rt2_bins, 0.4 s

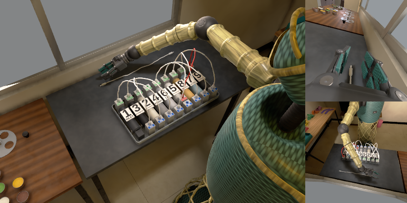R 993 -164 112, 44 79 -43, 88 -48 1, 44. Base. Camera 138 497 1295, 34 -47 -82, -80 -61 2

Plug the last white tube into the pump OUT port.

0 133 124 105 136 124 153 155 128 128 128
